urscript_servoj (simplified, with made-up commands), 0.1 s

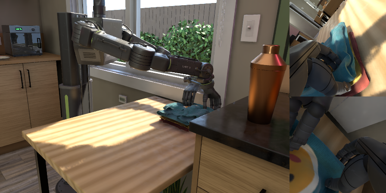R joints 74 17 -87 53 75 -57 -19, 651 -104 52, -3 -34 -94, 59 75 -29, 37, tips 13 15 104, 17 65 105, 3 65 105, -10 64 103, -24 64 93. L joints 62 11 -72 51 111 -67 -89, 549 -40 51, 2 -24 -97, 36 91 -22, 37, tips 13 -14 105, 18 -65 106, 4 -63 105, -11 -66 102, -24 -65 92. Torso joints 704. Base. Camera 613 -1179 421, -24 93 -28, 97 25 2
right: servoj([1.2885, 0.2962, -1.5194, 0.9252, 1.3093, -0.9989, -0.3286])
right: rq_move(137)
right: set_thumb([0.013, 0.015, 0.104])
right: set_index([0.017, 0.065, 0.105])
right: set_middle([0.003, 0.065, 0.105])
right: set_ring([-0.010, 0.064, 0.103])
right: set_little([-0.024, 0.064, 0.093])
left: servoj([1.0905, 0.1898, -1.2610, 0.8877, 1.9453, -1.1758, -1.5620])
left: rq_move(138)
left: set_thumb([0.013, -0.014, 0.105])
left: set_index([0.018, -0.065, 0.106])
left: set_middle([0.004, -0.063, 0.105])
left: set_ring([-0.011, -0.066, 0.102])
left: set_little([-0.024, -0.065, 0.092])
set_torso([0.704])
set_base([0.000, 0.000, 0.0000])

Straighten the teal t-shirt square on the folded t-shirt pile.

right: servoj([1.2768, 0.3122, -1.5074, 0.9409, 1.3165, -0.9594, -0.3318])
right: rq_move(114)
right: set_thumb([0.012, 0.011, 0.104])
right: set_index([0.018, 0.067, 0.105])
right: set_middle([0.003, 0.067, 0.105])
right: set_ring([-0.010, 0.067, 0.102])
right: set_little([-0.023, 0.069, 0.092])
left: servoj([1.0969, 0.1922, -1.2703, 0.8943, 1.9323, -1.1727, -1.5511])
left: rq_move(116)
left: set_thumb([0.013, -0.011, 0.104])
left: set_index([0.018, -0.067, 0.105])
left: set_middle([0.003, -0.067, 0.105])
left: set_ring([-0.011, -0.068, 0.102])
left: set_little([-0.023, -0.068, 0.091])
